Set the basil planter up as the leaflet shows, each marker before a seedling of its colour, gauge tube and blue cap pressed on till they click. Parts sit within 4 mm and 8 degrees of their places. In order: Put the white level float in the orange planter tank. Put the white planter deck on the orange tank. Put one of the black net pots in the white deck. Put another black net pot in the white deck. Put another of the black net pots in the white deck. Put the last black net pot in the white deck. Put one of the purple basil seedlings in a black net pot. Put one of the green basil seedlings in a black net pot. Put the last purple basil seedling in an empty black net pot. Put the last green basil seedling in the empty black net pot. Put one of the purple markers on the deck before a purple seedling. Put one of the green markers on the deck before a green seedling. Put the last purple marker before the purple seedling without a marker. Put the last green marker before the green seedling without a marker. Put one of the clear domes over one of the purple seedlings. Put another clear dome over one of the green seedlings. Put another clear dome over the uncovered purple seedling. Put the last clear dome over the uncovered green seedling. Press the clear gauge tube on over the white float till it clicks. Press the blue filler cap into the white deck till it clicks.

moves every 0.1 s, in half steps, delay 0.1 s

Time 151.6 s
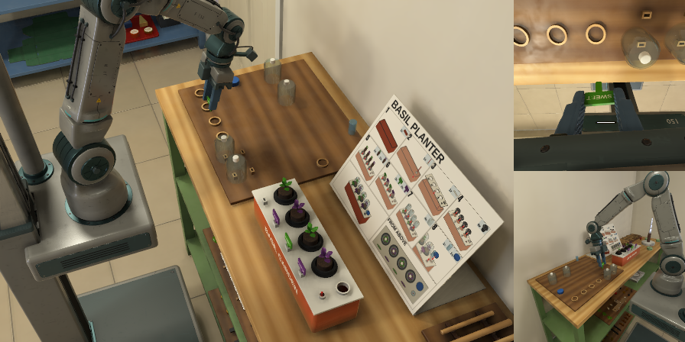C546 R465753553476597490541501409033e423647513

R548478399498502501500
R550480398498504501500
R550484398
R550488398
R550492398500502500500
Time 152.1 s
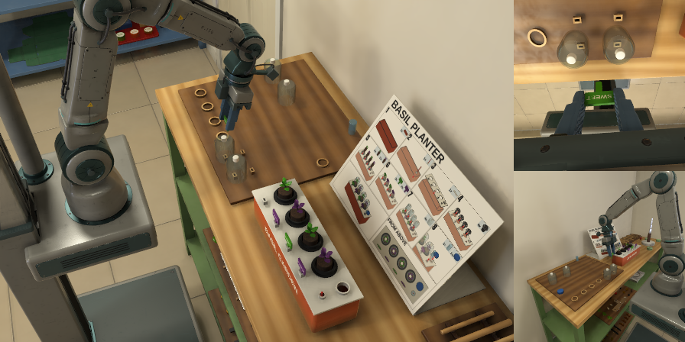C546 R477749526476597490539501408033e422646505

R550496398
R549500396497504499500
R550504398
R550510398
R548520399500502500500
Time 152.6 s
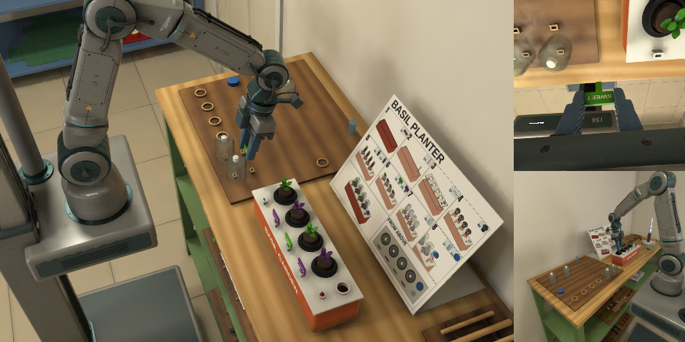C546 R490749499476596490537500407033e430648500

R545530405
R536540429499502498500
R520546459
R508532482
hold
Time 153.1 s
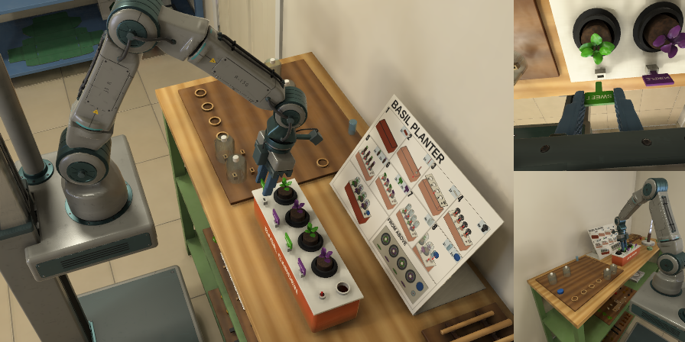C546 R498758483476597491536500407033e440652496

hold
R499500503
hold
hold
R500502500
R500506500
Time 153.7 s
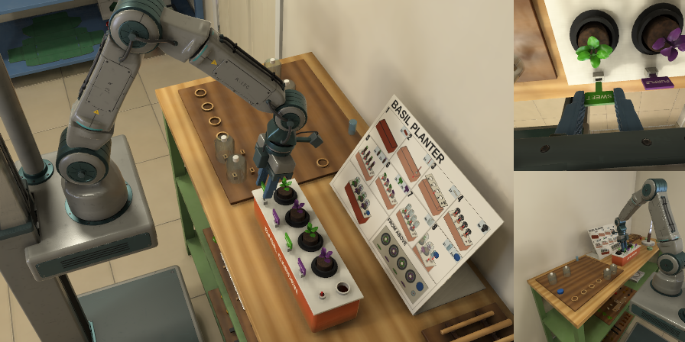C546 R498758483476597491536500407033e440652496

R500510500
R500512500
R500512500
R500510500
R500510500
